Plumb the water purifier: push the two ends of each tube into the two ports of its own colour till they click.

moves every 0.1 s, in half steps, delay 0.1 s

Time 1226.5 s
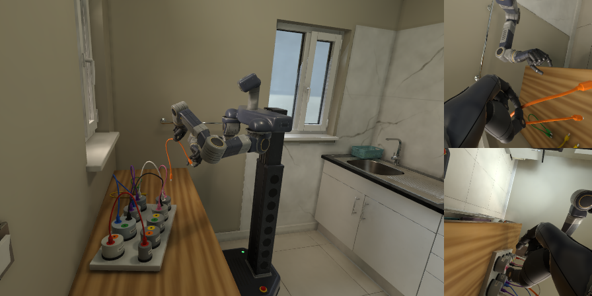C515 R459631625458554427587500450025t515520624i515574625m507544574r490540566l479539559e516611717 L442583584457589515467500405000t518462608i519448609m507455562r489456555l478458550e496569500

hold
B500505500
B500513500
R505498496502500501500 B500523499
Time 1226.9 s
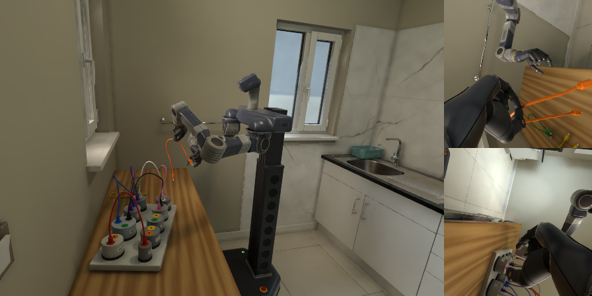C515 R459631624458554427587500450025t515520624i515574625m507544574r490540566l479539559e516611716 L442583583457589515467500405000t518462608i519448609m507455562r490456556l478458551e496569499

R505498491 B500532499
B500541500
B500548500
B500554499
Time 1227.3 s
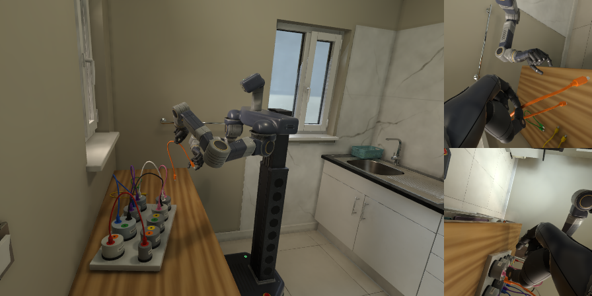C515 R463631609458555427587500450025t515520624i515574625m507544574r490540566l479539559e520611704 L446583568457589515467500405000t518462608i519448609m507455562r490456556l478458551e500570487

B500559499
B500564499
B501567499
B501569499
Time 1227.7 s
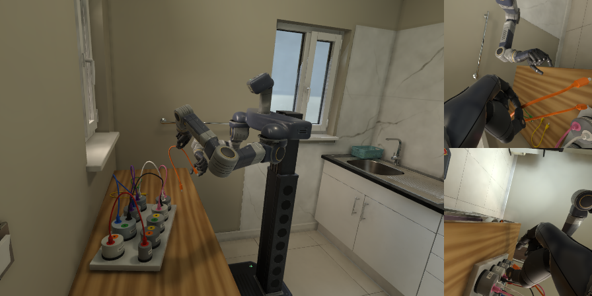C515 R472631580458555428586500450025t515520624i515574625m507544574r490540566l479539559e529611673 L454583540457589515467500406000t518462608i519448609m507455562r490456556l478458551e508569455

B500569500
B500568500
B500566499
B500563499
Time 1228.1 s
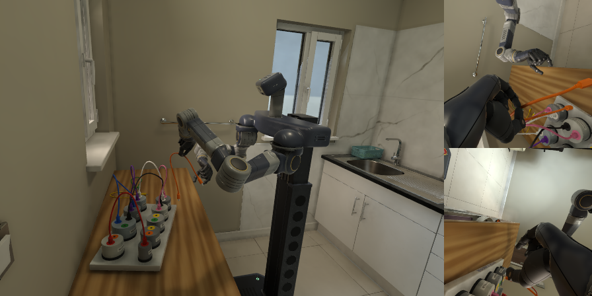C515 R480631551458555428586500450025t515520624i515574625m507544574r490540566l479539559e538611644 L463583511457589515467500406000t518462608i519448609m507455562r490456556l478458551e516569427

B500558499
B500552500
B500545500
B500537499
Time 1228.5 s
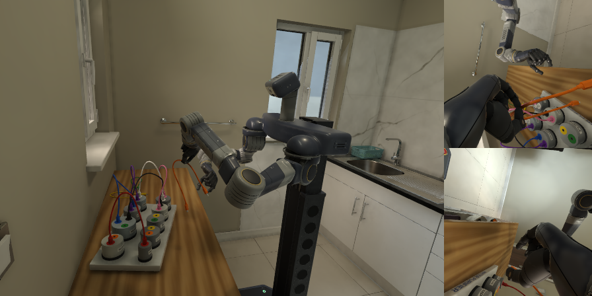C515 R486631531458555428586500450025t515520624i515574625m507544574r490540566l479539559e543611626 L468583490457589515467500406000t518462608i519448609m507455562r490456556l478458551e521569409

B500529499
B500520500
B500510500
hold
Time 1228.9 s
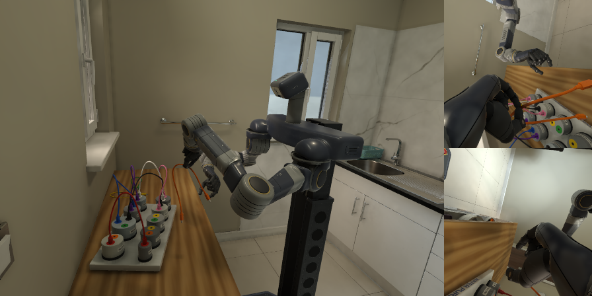C515 R489631520457555428586501449025t515520624i515574625m507544574r490540566l479539559e547611613 L471583479457589516467500406000t518462608i519448609m507455562r490456556l478458551e525569396

hold
hold
hold
hold
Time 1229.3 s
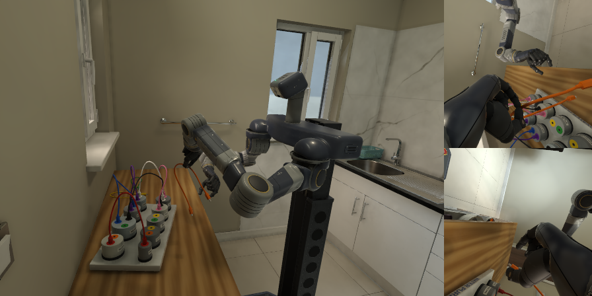C515 R489631521457555428586500449025t515520624i515574625m507544574r490540566l479539559e547611613 L471583481458589515466500406000t518462608i519448609m507455562r490456556l478458551e525569396

hold
hold
hold
hold
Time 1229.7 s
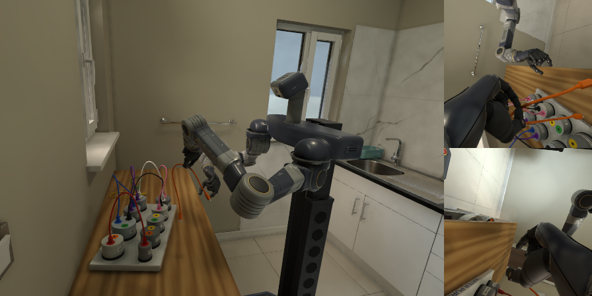C515 R489631521457555428586500449025t515520624i515574625m507544574r490540566l479539559e547611613 L471583480457589515467500406000t518462608i519448609m507455562r490456556l478458551e525569396

hold
R501488478501508494500
R501476454503514488500
R501470438503518483500
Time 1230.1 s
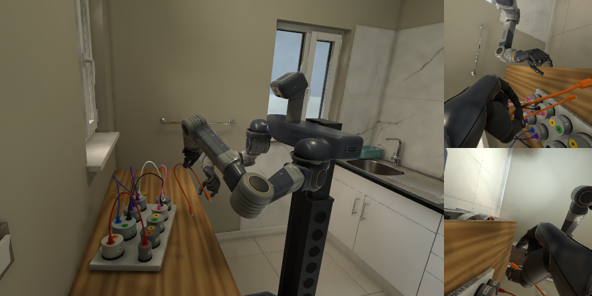C515 R488629518457556430584498446025t515520624i515574625m507544574r490540566l479539559e546611613 L471583480457589515466500406000t518462608i519448609m507455562r490456556l478458551e525569396

R499466433502522480500e443486499
R501462429500524479500e437480498
R500464431499524481500e430476494
R501468438500522484500
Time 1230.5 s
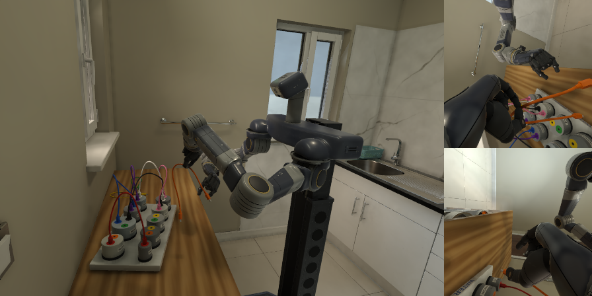C515 R488622502455565439572486432025t515520624i515574625m507544574r490540566l479539559e530607612 L471583480457589515466500406000t518462608i519448609m507455562r490456556l478458551e525569396

R502472448501518487500
R502482469501510491500
hold
R503498499
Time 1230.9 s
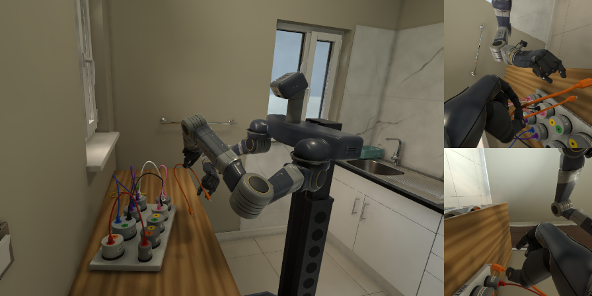C515 R487618495455569443564482426025t515520624i515574625m507544574r490540566l479539559e521603611 L471583480458589515466500406000t518462608i519448609m507455562r490456556l478458551e525569396

hold
hold
R487508490
R473518480
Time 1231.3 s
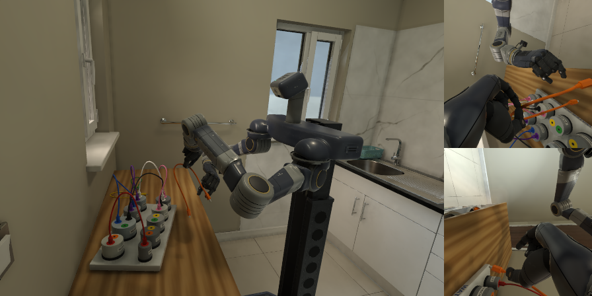C515 R487618495454568443565481426025t515520624i515574625m507544574r490540566l479539559e521603611 L471583480457589515466500406000t518462608i519448609m507455562r490456556l478458551e525569396

R463524472497500501500
R463524472e469510473
R469520473
R475516476
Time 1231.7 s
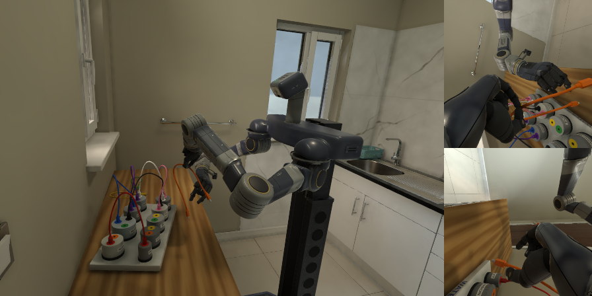C515 R479623489455568442565480426025t515520624i515574625m507544574r490540566l479539559e515606606 L471583480458589515466500406000t518462608i519448609m507455562r490456556l478458551e525569396

R479512476
R482510478
R489506487
R498502496
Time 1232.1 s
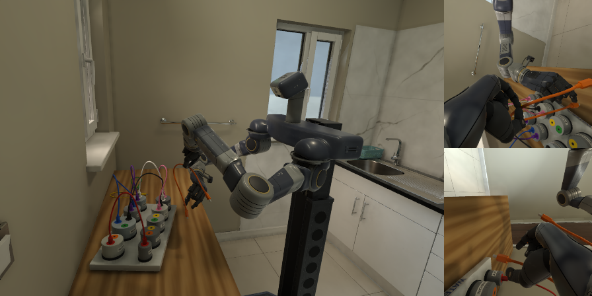C515 R474626484454568442565481426025t515520624i515574625m507544574r490540566l479539559e509607601 L471583480458589515466500406000t518462608i519448609m507455562r490456556l478458551e525569396

hold
hold
hold
hold
hold
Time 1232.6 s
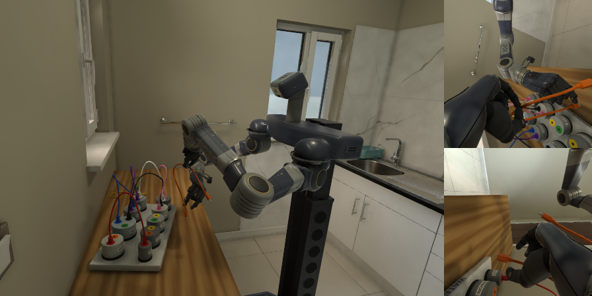C515 R474626484454568442565481426025t515520624i515574625m507544574r490540566l479539559e509607601 L471583480457589515466500406000t518462608i519448609m507455562r490456556l478458551e525569396

hold
R497500494501500503500
R491502488499500506500
R487504486500502507500
R487504486500502507500
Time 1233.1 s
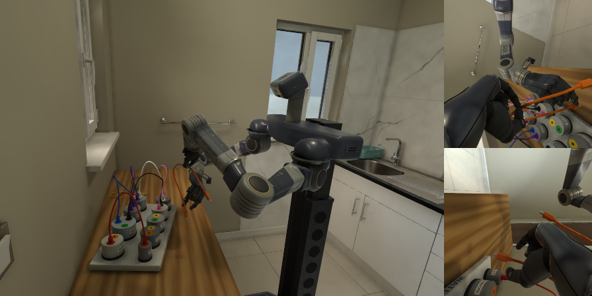C515 R472627483452566442565482426025t515520624i515574625m507544574r490540566l479539559e507607599 L471583480457589515466500406000t518462608i519448609m507455562r490456556l478458551e525569396

R493502492
hold
hold
Rt500505500i500496500
Rt500506500
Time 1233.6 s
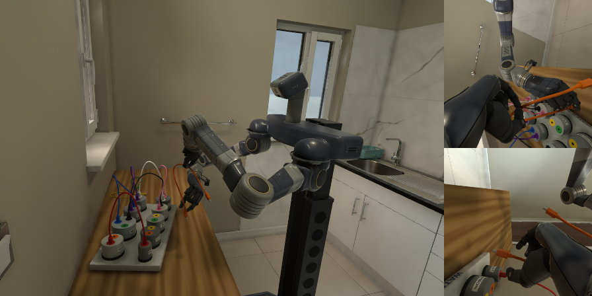C515 R470627481450565443565484426025t515520624i515574625m507544574r490540566l479539559e507608598 L471583480458589515466500406000t518462608i519448609m507455562r490456556l478458551e525569396

Rt500506500i500496500
Rt500505500i500496500
Rt500504500i500496500
Rt500504500i500496500
